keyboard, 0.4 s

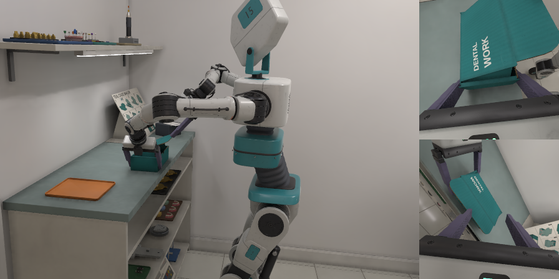R -172 374 1738, -65 75 7, -50 -50 71, 92. L -260 520 1624, 7 81 59, 99 0 -11, 120. Base. Camera 547, 1 24 97, 100 -4 0

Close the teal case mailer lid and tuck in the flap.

R> a7 f29 w1 j1 L> x10
